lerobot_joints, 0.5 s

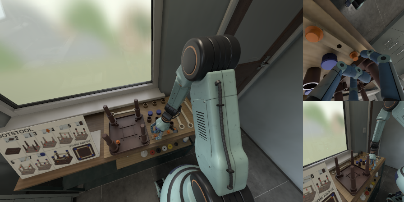R joints 5 32 132 52 29 -158, 324 65 54, -10 38 -92, -21 89 40, 41, tips 0 29 102, 25 14 147, -25 14 147. Torso joints 313. Base. Camera 44 187 743, 63 -19 -75, -29 -96 0
{"j1.pos": 5.0, "j2.pos": 32.2, "j3.pos": 131.8, "j4.pos": 51.6, "j5.pos": 29.1, "j6.pos": -157.9, "grip.pos": 29, "thumb_x.pos": 0.0, "thumb_y.pos": 28.8, "thumb_z.pos": 102.4, "index_x.pos": 24.8, "index_y.pos": 14.3, "index_z.pos": 146.6, "middle_x.pos": -24.6, "middle_y.pos": 14.1, "middle_z.pos": 146.7, "t1.pos": 312.8, "forward.pos": 0.0, "left.pos": 0.0, "turn_left.pos": 0.0}

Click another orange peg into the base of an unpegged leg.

{"j1.pos": 5.0, "j2.pos": 33.8, "j3.pos": 131.6, "j4.pos": 53.5, "j5.pos": 28.3, "j6.pos": -160.1, "grip.pos": 26, "thumb_x.pos": 0.0, "thumb_y.pos": 28.7, "thumb_z.pos": 102.5, "index_x.pos": 19.8, "index_y.pos": 11.3, "index_z.pos": 147.6, "middle_x.pos": -18.6, "middle_y.pos": 11.1, "middle_z.pos": 147.8, "t1.pos": 312.8, "forward.pos": -0.2, "left.pos": 0.2, "turn_left.pos": 0.0}
